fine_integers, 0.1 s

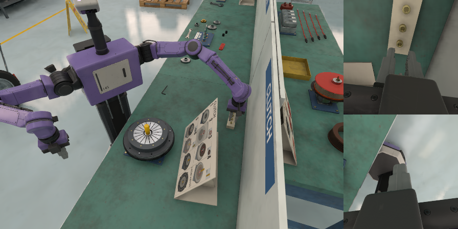R 400 -370 211, -1 1 -100, -20 -98 0, 0. L 615 462 70, 0 0 -100, 83 55 0, 21. Base. Camera 1044 -258 927, -57 39 -73, 59 81 -2
40013,-36951,21121,-31195,3204,131,0,61482,46181,7010,-14862,-27666,-52,2100,0,0,0

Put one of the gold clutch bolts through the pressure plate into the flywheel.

39967,-36956,21127,-31194,3203,131,0,61472,46167,6631,-14839,-27660,-31,2100,-1,0,-1
